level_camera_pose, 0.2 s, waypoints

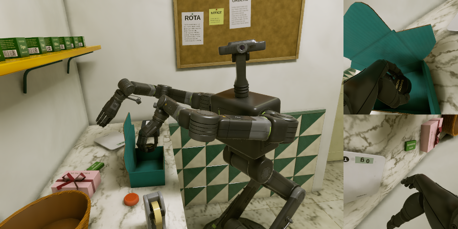R -397 417 1192, -65 52 55, -24 55 -80, 96, tips 15 -12 123, 21 106 124, 4 106 125, -13 107 122, -28 104 102. L -143 499 953, 1 100 -1, 91 0 41, 45, tips 15 -16 124, 21 -75 126, 4 -76 126, -12 -69 122, -28 -71 109. Base. Camera 608, -2 34 94, 100 7 0
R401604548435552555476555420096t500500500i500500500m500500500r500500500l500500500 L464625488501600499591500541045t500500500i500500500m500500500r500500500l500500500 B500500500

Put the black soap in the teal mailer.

L464624488501600500591500541030t501487498i500509499m500505499
